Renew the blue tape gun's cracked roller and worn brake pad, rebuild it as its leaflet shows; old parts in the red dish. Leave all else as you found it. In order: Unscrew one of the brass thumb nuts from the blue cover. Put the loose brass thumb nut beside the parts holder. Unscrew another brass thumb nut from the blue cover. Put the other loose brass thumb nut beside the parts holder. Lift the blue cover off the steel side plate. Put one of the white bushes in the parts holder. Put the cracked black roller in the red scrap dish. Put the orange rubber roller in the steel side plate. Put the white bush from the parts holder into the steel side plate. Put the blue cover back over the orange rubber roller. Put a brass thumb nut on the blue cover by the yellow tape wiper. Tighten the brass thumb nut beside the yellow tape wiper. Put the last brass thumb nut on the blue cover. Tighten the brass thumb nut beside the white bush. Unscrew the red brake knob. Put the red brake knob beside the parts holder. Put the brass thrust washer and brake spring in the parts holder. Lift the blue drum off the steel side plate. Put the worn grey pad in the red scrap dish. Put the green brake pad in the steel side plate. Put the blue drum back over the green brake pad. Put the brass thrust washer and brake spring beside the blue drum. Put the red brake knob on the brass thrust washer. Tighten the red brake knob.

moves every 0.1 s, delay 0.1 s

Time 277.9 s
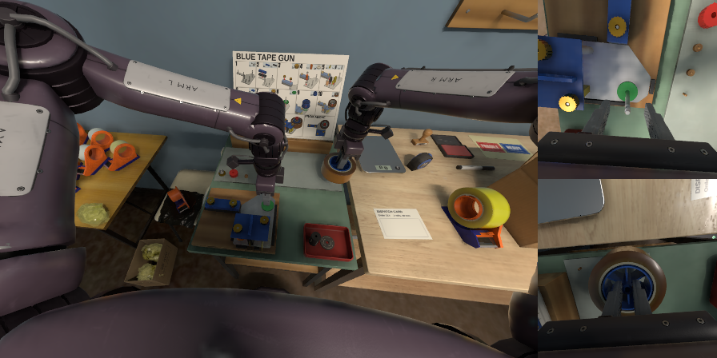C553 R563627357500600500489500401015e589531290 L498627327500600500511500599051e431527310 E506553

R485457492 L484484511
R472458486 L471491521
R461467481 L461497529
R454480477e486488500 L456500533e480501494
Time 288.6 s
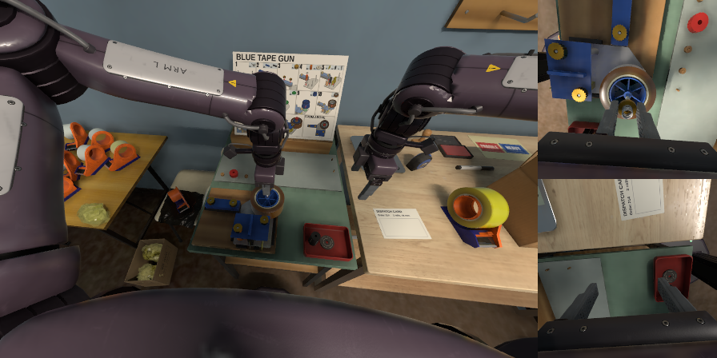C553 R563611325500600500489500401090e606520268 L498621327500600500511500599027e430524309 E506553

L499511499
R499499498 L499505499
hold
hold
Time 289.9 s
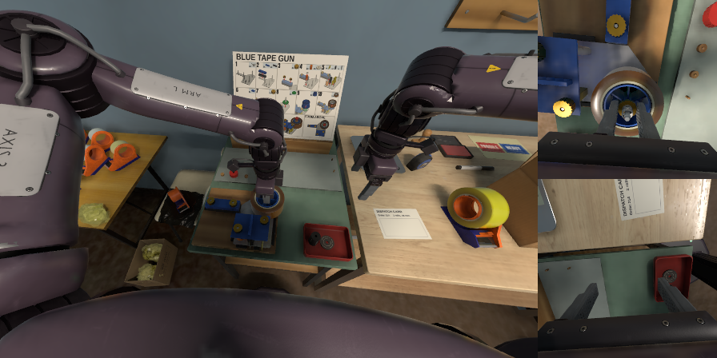C553 R563611325500600500489500401090e607520268 L498632327500600500511500599027e432530312 E506553

hold
hold
L499499499500500500514
L499499499500500500509
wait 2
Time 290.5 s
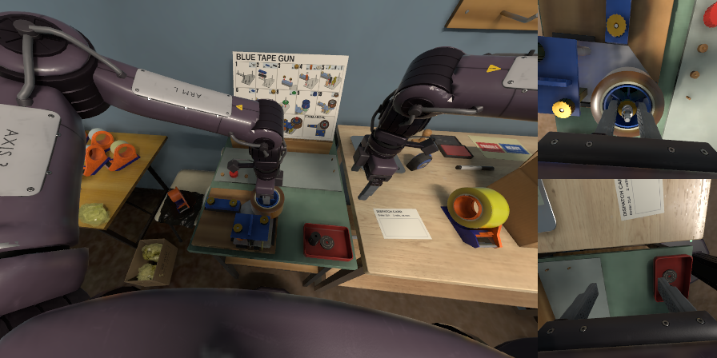C553 R563611325500600500489500401090e607520268 L497632327500600500511500599036e432531312 E506553

hold
hold
hold
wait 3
L499495499
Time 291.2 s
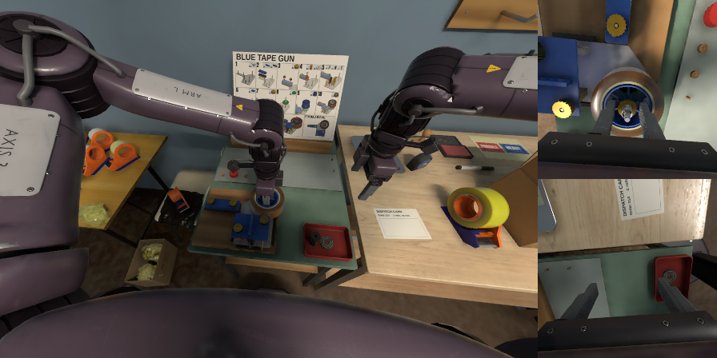C553 R563611325500600500489500401090e607520268 L497632327500600500511500599036e432531312 E506553

L499488499
L499479499
L498474499501500500506e498485493
L495476504
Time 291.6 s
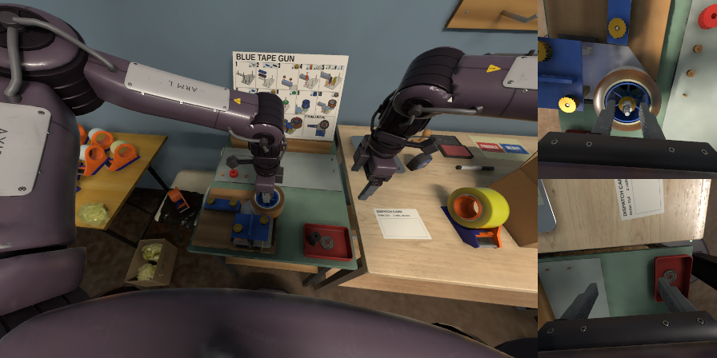C553 R563611325500600500489500401090e607520268 L497627327500600500511500599036e431528311 E506553

L489484510
L479492521
L470498530
L466499535
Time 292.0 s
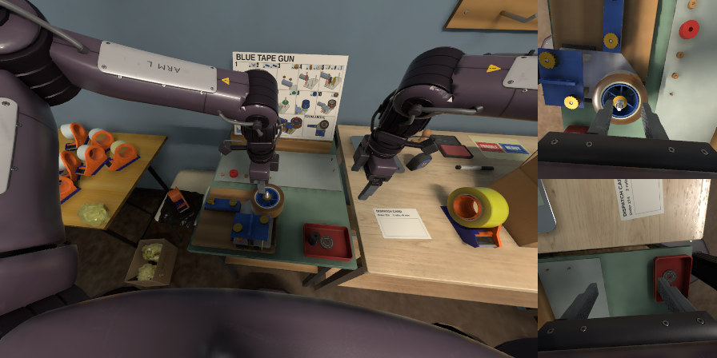C553 R563611325500600500489500401090e606520268 L493619333500600501511499599042e427524308 E506553

L464499536
L464500536e493501498
L465503535e497502500
L467511533
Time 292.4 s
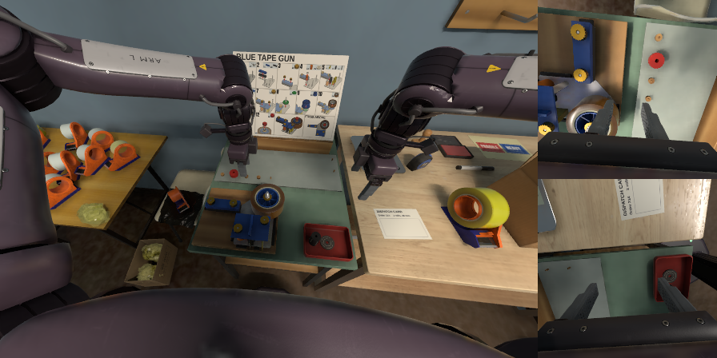C553 R563611325500600500489500401090e607520268 L478620349500600500511500599042e421525307 E506553

L471521529e500519509
L480531521e501528512
L488536511
L495529504
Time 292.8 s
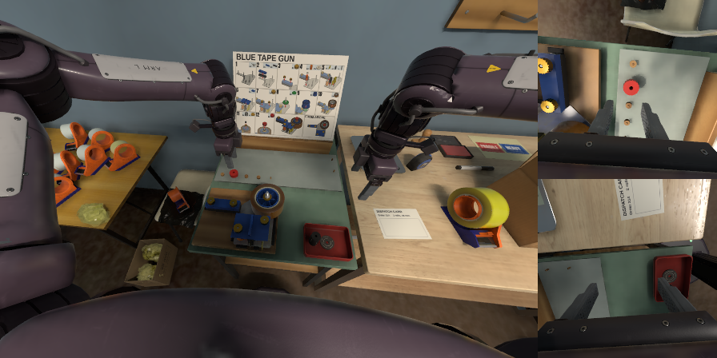C553 R563611325500600500489500401090e607520268 L466629362500600500511500599042e420532309 E506553

L499517500e501518506
L500507498e500513504
L499502498500500500500
hold
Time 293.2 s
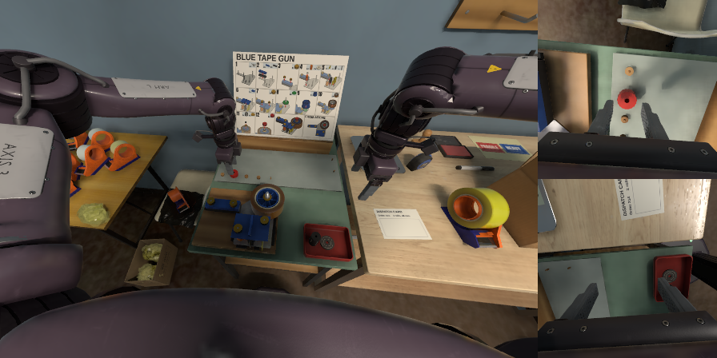C553 R563611325500600500489500401090e607520268 L465638363500600500511500599042e419539311 E506553

L500499499
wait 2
L500498498
L501498498
hold
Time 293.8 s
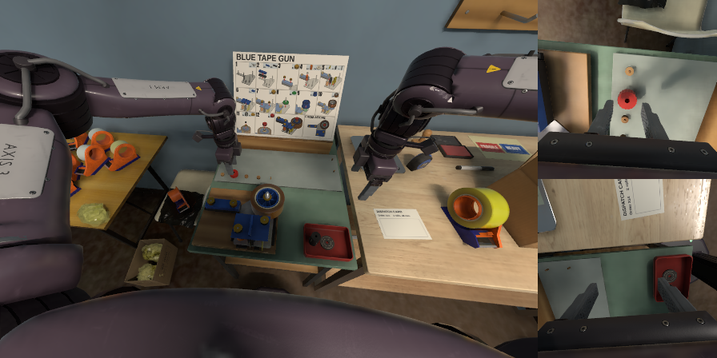C553 R563611325500600500489500401090e607520268 L465638363500600500512500599042e419539311 E506553

hold
hold
L499503499
L499508499
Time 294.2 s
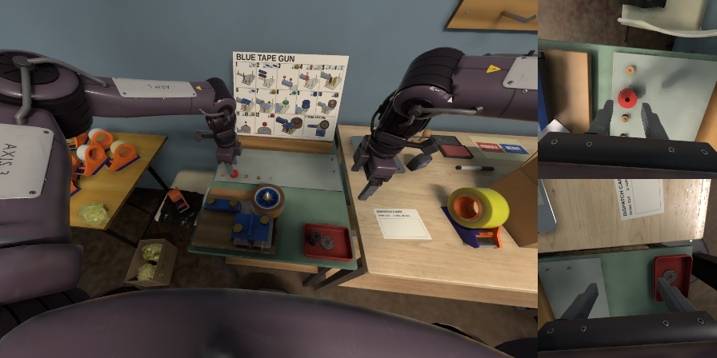C553 R563611325500600500489500401090e607520268 L465638363500600500512500599042e419539311 E506553

L499514499
L499518499
L499516499
L500510498
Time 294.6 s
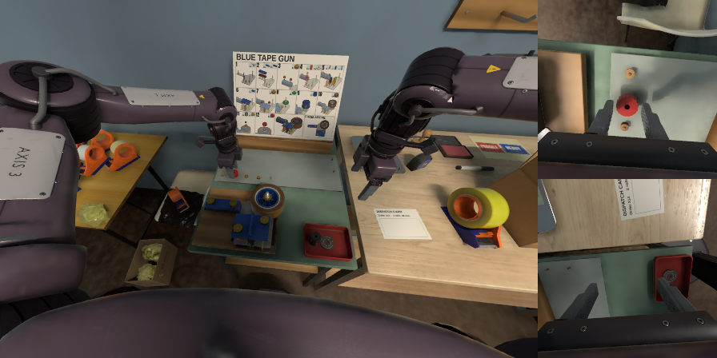C553 R563611325500600500489500401090e607520268 L465644364500600500512500599042e420542312 E506553

L500504498
hold
hold
L499499499500500500482
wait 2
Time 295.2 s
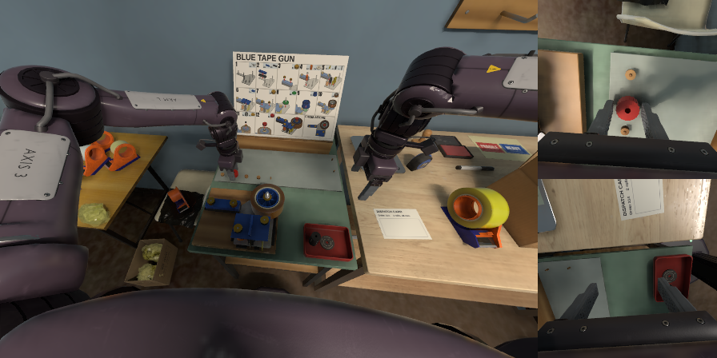C553 R563611325500600500489500401090e607520268 L465646363500600500512500599042e420544313 E506553

hold
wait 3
L500499499500500500490
hold
hold
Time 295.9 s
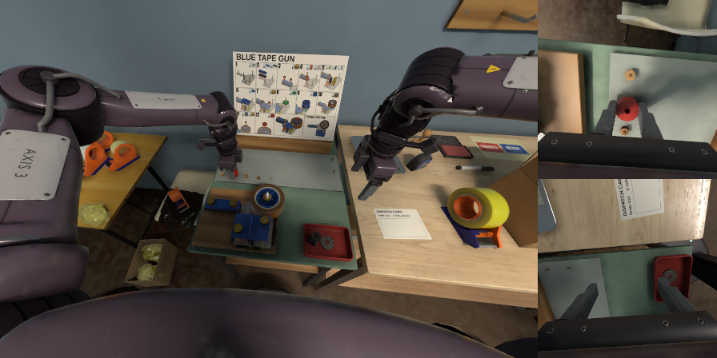C553 R563611325500600500489500401090e607520268 L465646363500600500512500599031e420544313 E506553

hold
L499494499
L499487499
L500472498
L502459497500499500500
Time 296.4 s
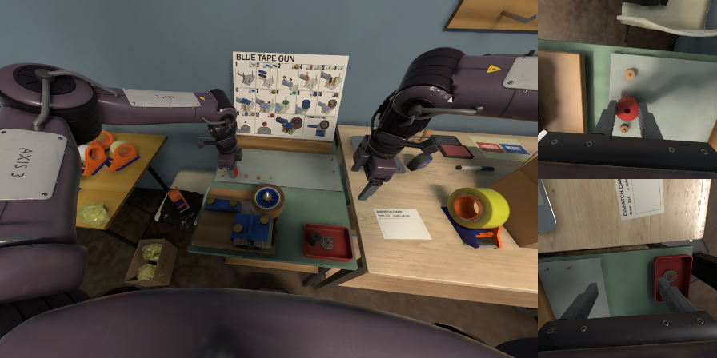C553 R563611325500600500489500401090e607520268 L465644363500600500512500599031e419543312 E506553

L506451491500494500500e500476493
L513450484500488500500
L522458475500480500500e504479494
L530470467499473500500e509480495
